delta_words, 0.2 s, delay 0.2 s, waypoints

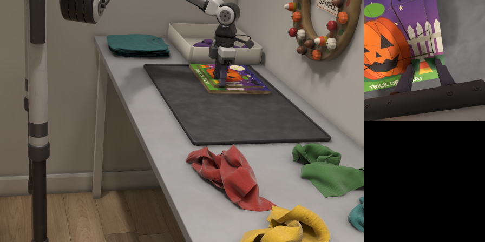R 195 622 1776, 1 100 0, 24 -1 -97, 46. Base. Camera 663, 4 41 91, 99 -11 0

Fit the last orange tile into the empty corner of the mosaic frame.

R up 1 near 1 open 29 B499500500
